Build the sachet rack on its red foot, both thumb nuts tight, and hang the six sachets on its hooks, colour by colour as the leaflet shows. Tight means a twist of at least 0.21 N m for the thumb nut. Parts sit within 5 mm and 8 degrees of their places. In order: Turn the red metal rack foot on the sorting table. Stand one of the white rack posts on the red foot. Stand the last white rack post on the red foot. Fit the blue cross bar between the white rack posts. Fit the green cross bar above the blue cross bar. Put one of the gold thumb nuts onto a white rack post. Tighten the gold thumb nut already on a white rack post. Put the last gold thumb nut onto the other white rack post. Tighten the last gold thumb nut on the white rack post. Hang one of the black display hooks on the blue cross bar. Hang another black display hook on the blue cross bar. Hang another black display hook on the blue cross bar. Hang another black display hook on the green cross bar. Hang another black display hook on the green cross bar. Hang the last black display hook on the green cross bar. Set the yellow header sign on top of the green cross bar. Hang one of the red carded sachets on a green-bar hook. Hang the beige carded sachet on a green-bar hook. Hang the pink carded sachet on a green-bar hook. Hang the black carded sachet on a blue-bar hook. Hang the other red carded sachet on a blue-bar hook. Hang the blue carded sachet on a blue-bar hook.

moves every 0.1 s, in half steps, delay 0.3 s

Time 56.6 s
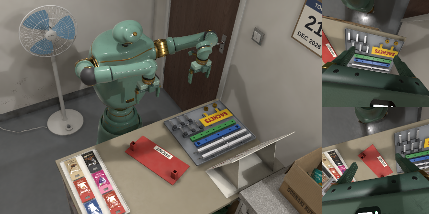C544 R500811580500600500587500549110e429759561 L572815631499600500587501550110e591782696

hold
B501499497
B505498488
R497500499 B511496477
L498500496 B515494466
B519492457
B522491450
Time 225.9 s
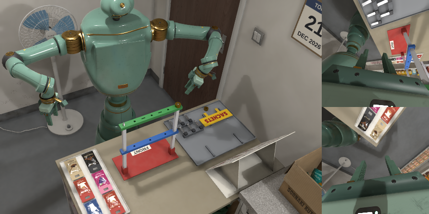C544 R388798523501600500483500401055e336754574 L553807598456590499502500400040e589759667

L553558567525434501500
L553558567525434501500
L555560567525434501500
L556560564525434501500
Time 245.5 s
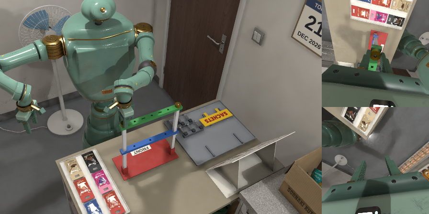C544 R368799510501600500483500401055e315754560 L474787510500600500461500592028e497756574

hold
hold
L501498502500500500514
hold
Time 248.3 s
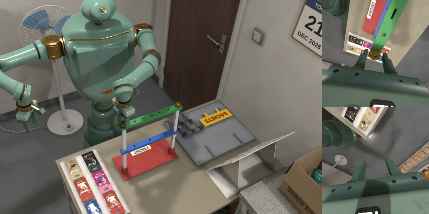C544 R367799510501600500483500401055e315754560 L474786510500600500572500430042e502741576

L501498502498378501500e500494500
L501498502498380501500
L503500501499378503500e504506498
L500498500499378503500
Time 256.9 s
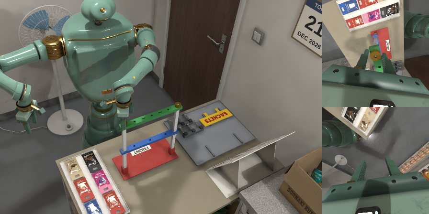C544 R367799510501600500483500401055e315754560 L474787510500600500495500600038e500735577

L499498503500500500496
hold
L500498500500526500496
L500498500500574500500
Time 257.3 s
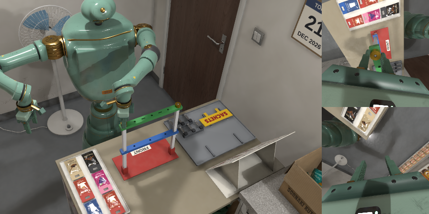C544 R368799510501600500483500401055e315754560 L474787510501600500495500600030e500735577

L501498502500608500500
L501500502500620500500
L501500502500622500500
L499500503502622499500
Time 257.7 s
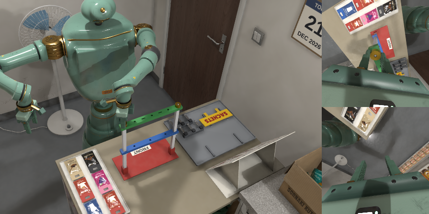C544 R368799510501600500483500401055e315754560 L474787510501600500518500598029e500736577

L498500501502622499500
L498500501500620500500
L500500500500620500500
L501500502500622500500
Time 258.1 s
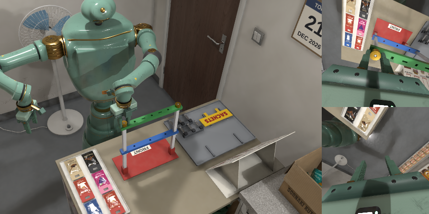C544 R368798510501600500483500401055e315754560 L474787510500600500588500548029e502740576

L501500502499622498500
L501500502499622498506
L498500501499622498500
L498500501500622500500
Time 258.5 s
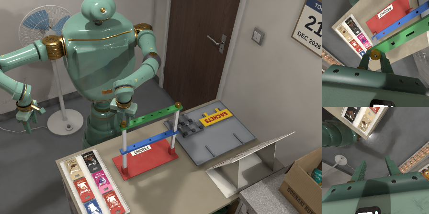C544 R368799510501600500483500401055e315754560 L474787510500600500593500463029e502745575

L500500500500620500500
L501500502500622500500
L501500502499622498500
L499500503499622498500
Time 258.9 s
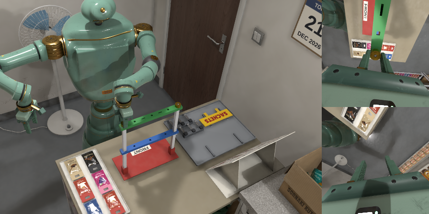C544 R368798510501600500483500401055e315754560 L474787510499600500530500405029e501749575

L498500501500622500500
L500500500500622500500e495502498
L500500500500622500500
L500500500500622500500e498500501
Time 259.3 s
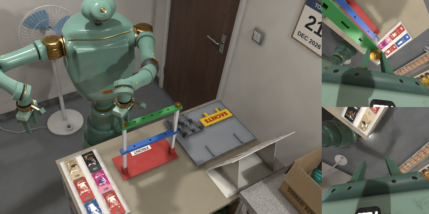C544 R368799510501600500483500401055e315754560 L474787510500600500445500416029e499753574

L498500501500624500500e504496503
L498500501500622500500
L498500501500622500500e501500502
L500500500500622500500
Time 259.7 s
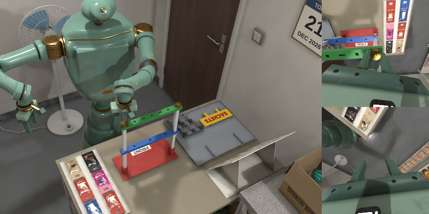C544 R368798510501600500483500401055e315754560 L474787510500600501401500489029e498754574

L500500500500596500506
L501500502500548500506
hold
hold
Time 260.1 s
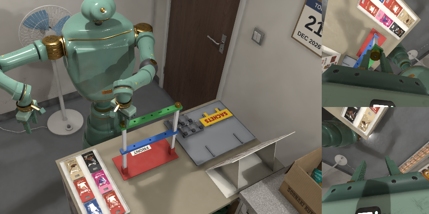C544 R367799510501600500483500401055e315754560 L474787510500600501429500570028e498753574

hold
hold
hold
hold
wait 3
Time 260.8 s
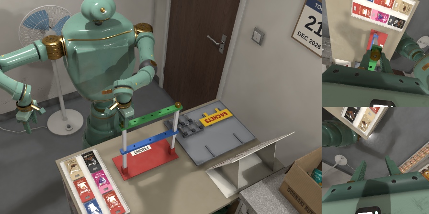C544 R368799510501600500483500401055e315754560 L474787510500600501445500584028e498754574

L501502502500500500515
L501502502500500500514
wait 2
L500498500500474500500
L500498500500428500500
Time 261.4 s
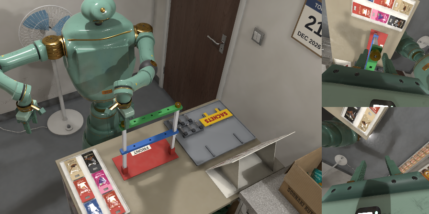C544 R368799510501600500483500401055e315754560 L474787510500600501445500584042e498755574

L501498502500392500500
L501498502498380501500
L501498502498378501500
L501498502500378500500
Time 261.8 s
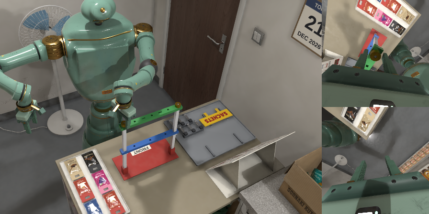C544 R368799510501600500483500401055e315754560 L474787510500600501421500561042e498754574

L500498500500378500500
L500498500500378500500
L501498502500378500500
L501500502500378500500
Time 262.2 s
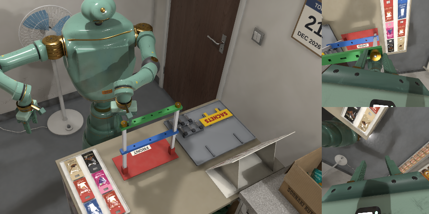C544 R368798510501600500483500401055e315754560 L474787510500600500403500477042e501750575

L501498502498378501500
L498498501498378501500
L500498500501378502500e504476505
L501500502501378502500
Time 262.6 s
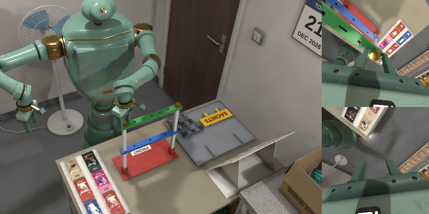C544 R368798510501600500483500401055e315754560 L474787510500600500456500410042e502747575

L501498502500378500500
L501498502500380500500
L500498500500378500500
L500498500498378501500
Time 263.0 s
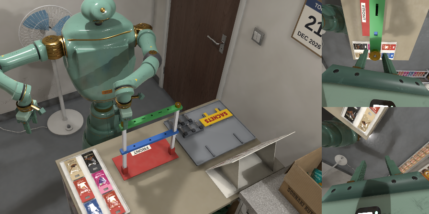C544 R368799510501600500483500401055e315754560 L474787510500600500542500409042e503742576

L499500503498380501500e497474504
L501498502498378501500e500484504
L501498502501380502500
L501500502501378502500e497502499
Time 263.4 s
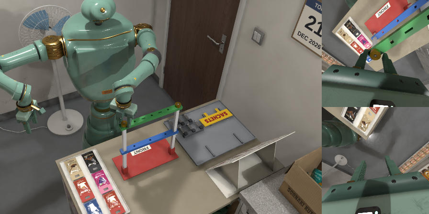C544 R368799510501600500483500401055e315754560 L474787510501600499597499476042e502739576

L500500500498378501500e502502499
L498500501498378501500e502504499
L501498502500378500500
L501498502500378500500
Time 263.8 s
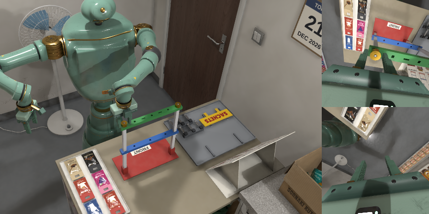C544 R368799510501600500483500401055e315754560 L474787510500600500580500559042e501736577

L500498500498404501496
L499498503498452501500
L501498502500486500496
hold
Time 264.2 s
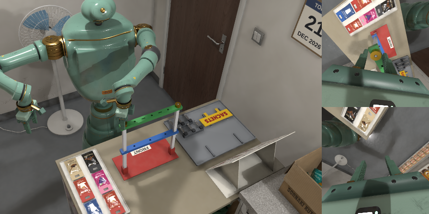C544 R368798510501600500483500401055e315754560 L474787510501600500506500600042e500735577

L500500500500502500496
hold
L499500503500500500496
hold
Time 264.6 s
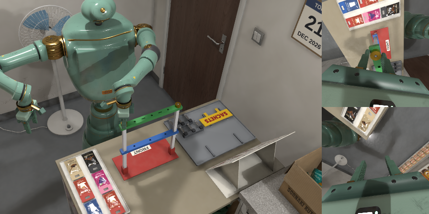C544 R368798510501600500483500401055e315754560 L474787510501600500494500600030e500734577

L500500500500526500500
L500500500501574502506
L500500500500610500500
L500500500500620500500
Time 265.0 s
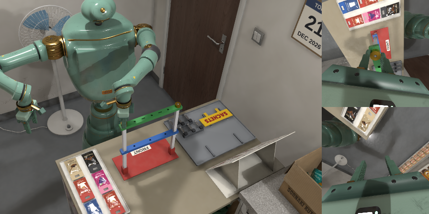C544 R368798510501600500483500401055e315754560 L474787510501600500496500600029e500734577

L501500502500620500500
L499500503502622499500
L501500502502622499500
L500500500500622500500
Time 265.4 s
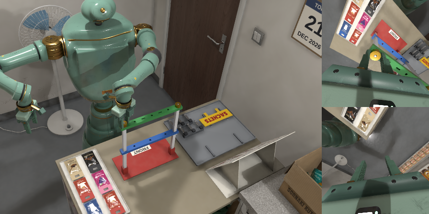C544 R368798510501600500483500401055e315754560 L474787510500600500567500575029e502738577

L500500500500620500500
L499500503499622498500
L499500503499622498500
L501500502500622500500
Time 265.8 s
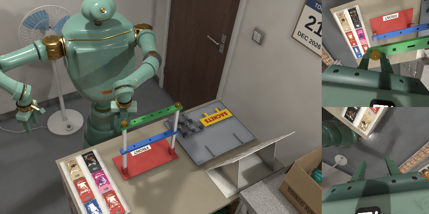C544 R368799510501600500483500401055e315754560 L474787510500600500600500496029e502743576

L500500500500622500500
L501500502500622500500
L499500503499622498500
L499500503499620498500
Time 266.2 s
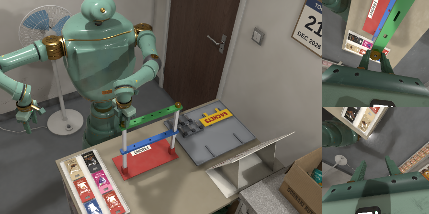C544 R368799510501600500483500401055e315754560 L474787510499600500560500420029e502747575

L500500500499622498500
L500500500500622500500
L500500500500622500500
L499500503500622500506e496508500
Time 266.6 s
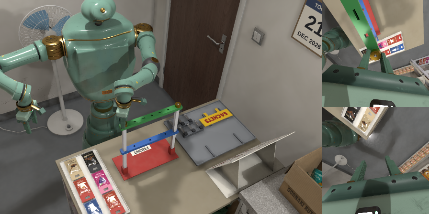C544 R368799510501600500483500401055e315754560 L474787510500600500477500403029e501751575

L499500503499622498500
L500500500499622498500e500496500
L500500500500622500506
L501500502500620500506e501498497
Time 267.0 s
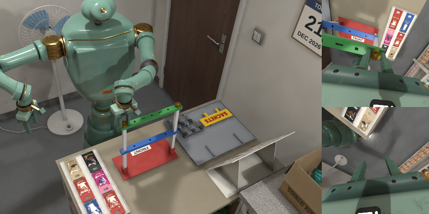C544 R368798510501600500483500401055e315754560 L474787510500600500410500456029e499754574

L501500502500620500500e504496500
L501500502500620500500
L500500500500594500500
L500500500500548500500
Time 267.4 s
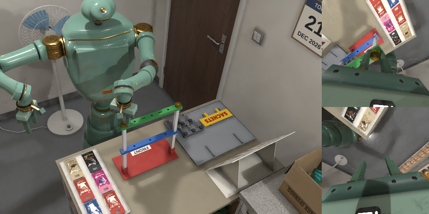C544 R368798510501600500483500401055e315754560 L474787510500600500409500542028e499754574

hold
hold
L501500502500500500514
hold
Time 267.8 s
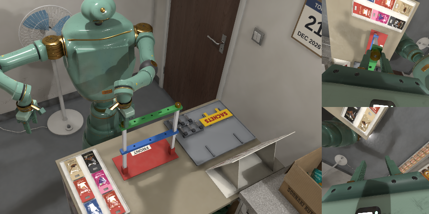C544 R368798510501600500483500401055e315754560 L474787510500600500444500583028e498755574

hold
hold
L498498501500492500500
L498498501500454500500
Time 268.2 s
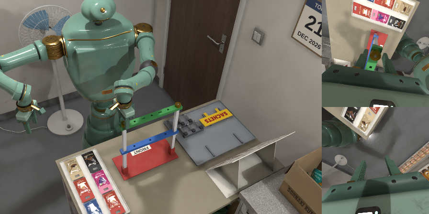C544 R368799510501600500483500401055e315754560 L474788510500600500444500583042e498755574

L500500500500412500500
L503500501500388500500
L501498502500386500500
L501498502500386500500
